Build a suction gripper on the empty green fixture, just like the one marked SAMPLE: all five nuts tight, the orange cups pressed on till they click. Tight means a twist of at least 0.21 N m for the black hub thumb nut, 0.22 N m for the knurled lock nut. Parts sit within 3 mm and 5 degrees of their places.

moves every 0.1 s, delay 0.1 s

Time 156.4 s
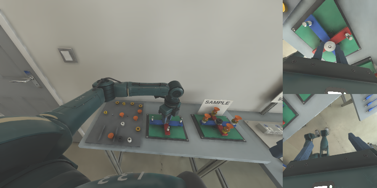C537 R596564270500600499591500459110e633530209 L536611336499600499580501559034e461557333

L500508501
L500505501500500500511
hold
hold
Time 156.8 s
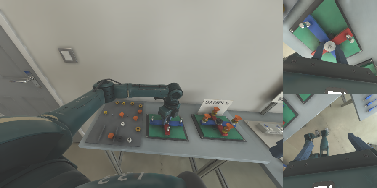C537 R596564270500600499591500459110e633530209 L535614337499600499580501559043e461558333

hold
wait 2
L499490499
L495480498500499500500
L483472494500497500500
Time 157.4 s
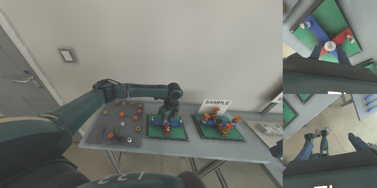C537 R596564270500600499591500459110e633530209 L535611336499600499580501560045e460556334

L471471490500495500500
L460478486500494500500
L454488484500494500495
L452495483500494500500e454497496
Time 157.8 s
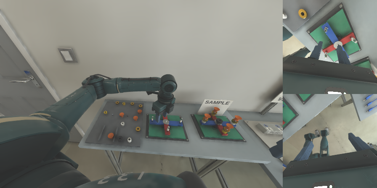C537 R596564270499600499591500459110e633530209 L524601332500600500576501565045e449553335

L452499482499493500500e453496493
L450501482499492501500
L450502482499493501500
L451504482500493500500
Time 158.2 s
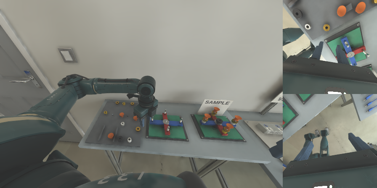C537 R596564270499600499591500459110e633530209 L502600325500600500569500572040e428552331

L452507482500493500500
L454513484499494501500
L459519486499495501500
L470524489500496501500
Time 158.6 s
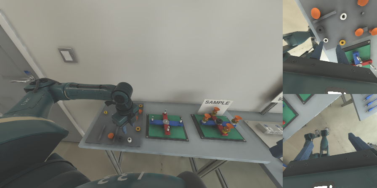C537 R596564270499600499591500459110e633530209 L482603317500600500562500579040e407551321

L480525492500497500500
L490520496
L497513499
L500506501
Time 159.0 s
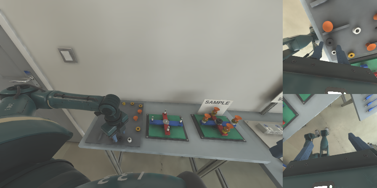C537 R596564270499600499591500459110e633530209 L472613313500600500558500581040e397552313

hold
L500500500
hold
L500501500
L500505500
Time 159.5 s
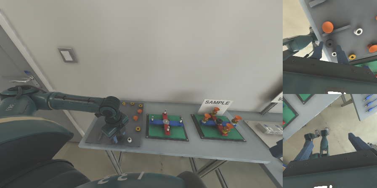C537 R596564270500600499591500459110e633530209 L472615313500600500558500581040e397553313

L500510500
L501512500499500500500
L501511500
L500508500
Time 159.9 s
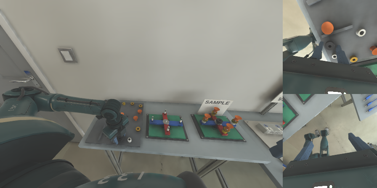C537 R596564270500600499591500459110e633530209 L472620313500600499558501581040e398555313

L500505500
hold
L500501500
L500500500500500500460
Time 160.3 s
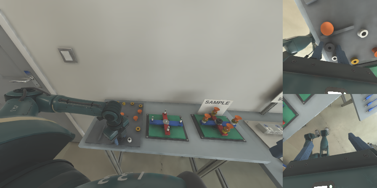C537 R596564270500600499591500459110e633530209 L472621313500600499558501581040e398555313

hold
hold
hold
hold
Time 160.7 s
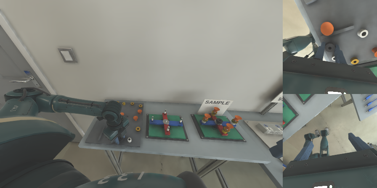C537 R596564270500600499591500459110e633530209 L472621313500600499558501581029e398555313

hold
L501490500500499500500
L504479501
L513470505500497501500e512492513
L524467509500495501500
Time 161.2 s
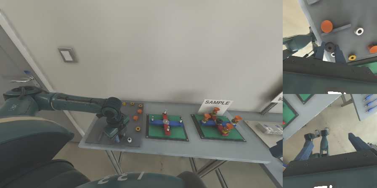C537 R596564270500600499591500459110e633530209 L474615314500600499557501582029e399554314

L534470512500494500500
L540476514500493500500
L545481516500492500500
L547488516500491500500
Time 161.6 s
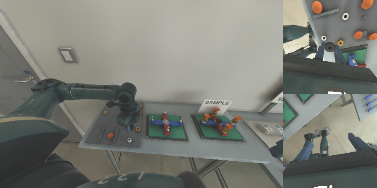C537 R596564270500600499591500459110e633530209 L489603320499600499548501588029e413553324

L547493517501491499500
L548497517501492499500e545498514
L548500517501492499500
L549501517500492500500
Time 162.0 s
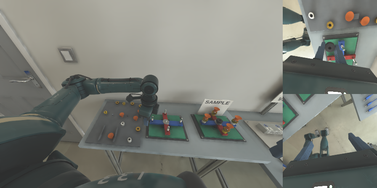C537 R596563270500600499591500459110e633530209 L510599327499600499536501593029e434553333

L546504517500493500500
L544508516501494499500
L537511514501495499500
L528514510501497499500
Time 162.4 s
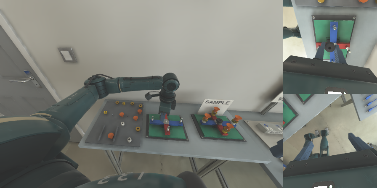C537 R596563270500600499591500459110e633530209 L530602334499600499526502596029e454553335

L515513506
L504511502
L500507501
hold
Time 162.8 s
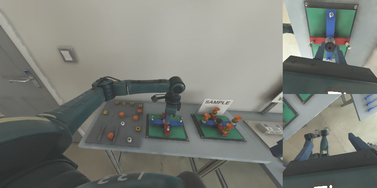C537 R596563270500600499591500459110e633530209 L536607336500600499525501597029e461556334

hold
hold
L499504500
L499507500499500500500
L500507500
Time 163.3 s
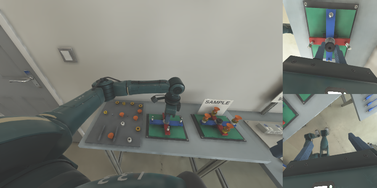C537 R596563270500600499591500459110e633530209 L535608336500600499525501597029e461557333

L501504500
L500502499
hold
hold
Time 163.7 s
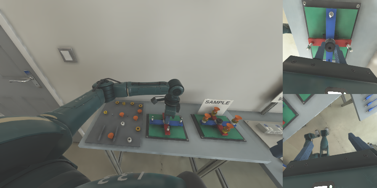C537 R596563270500600499591500459110e633530209 L536610336500600499525501597029e461557333

hold
L500502500
L500504501
hold
hold
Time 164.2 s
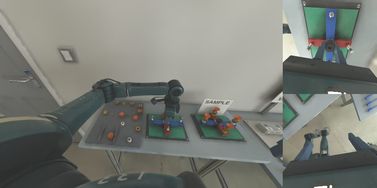C537 R596563270500600499591500459110e633530209 L535610336500600499525501597029e461558333

hold
L500501500500525500500
L500501500500549500500e500494501
L500501501500557500500
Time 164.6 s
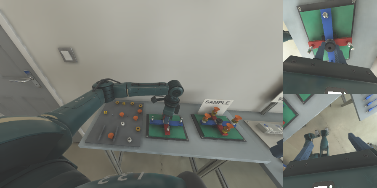C537 R596563270500600499591500459110e633530209 L535611336500600499558501582029e461557333

L500501501500559500500
L500501501500559500500e500494501
L500501501500559500500
L500501501500559500500
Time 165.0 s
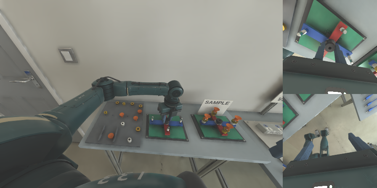C537 R596564270500600499591500459110e633530209 L535611336500600499600500506029e461555334

L500501501500559500500e500495501
L501501501500559500500
L501501501500559500500
L501501501500559499500e500495501
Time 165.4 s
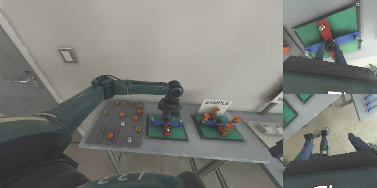C537 R596564270500600499591500459110e633530209 L536611337499600499567500426029e461553334

L500501501500559499500
L500501500500559500500
L500501500500560500500
L501501500500559499500e500494501
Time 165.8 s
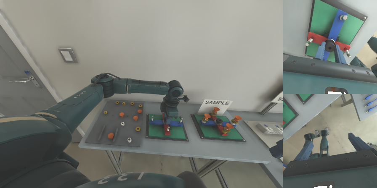C537 R596564270500600499591500459110e633530209 L536611337500600499496499400029e461552334

L501501500500560499500
L501501500500560500500
L500501500500560500500
L500501500500559499500
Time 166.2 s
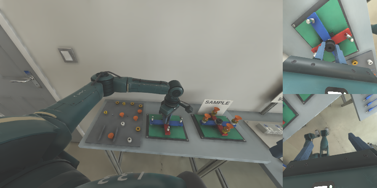C537 R596564270500600499591500459110e633530209 L536611337500600499413499451029e461550335

L500501500500559500500e500497500
L500501500500559500500
L500501500500559500500
L500501500500560500500
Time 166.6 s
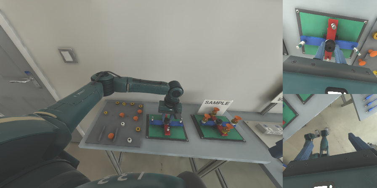C537 R596564270500600499591500459110e633530209 L536612337499600499407500537029e461549335

L500501500500560500500e500495501
L500501500500559500500
L500501500500551500511
L500500500499509500500
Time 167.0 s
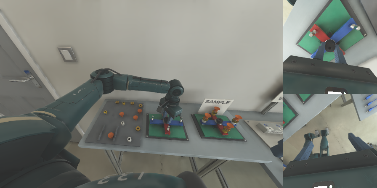C537 R596563270499600499591500459110e633530209 L536610337499600499467501594032e461547335

L500500500500465500500
L500500499500445500500e499499500
L500500499500442500500
L500499500500440500500
